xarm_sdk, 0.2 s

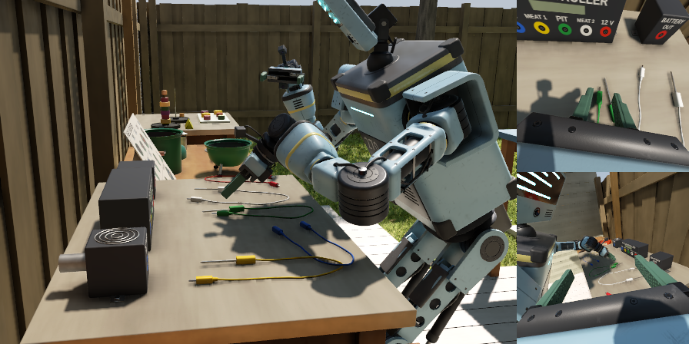R 325 -340 1157, 35 93 -7, 93 -35 6, 110. L 550 105 918, 66 -21 -72, -29 -96 0, 34. Base. Camera 688 1341 1281, -17 -96 -25, -99 17 0
right.set_servo_cartesian([325.1, -339.9, 1156.7, 139.0, -84.7, 110.3])
right.set_gripper_position(850)
left.set_servo_cartesian([549.6, 105.1, 917.8, 179.7, -43.8, -16.9])
left.set_gripper_position(266)
base.move(0.0, 0.0, 0.0)

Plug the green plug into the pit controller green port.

right.set_servo_cartesian([325.1, -340.0, 1156.7, 139.0, -84.7, 110.4])
left.set_servo_cartesian([552.6, 104.0, 907.0, 180.3, -42.7, -13.8])
left.set_gripper_position(146)
base.move(-0.2, 0.0, 0.0)
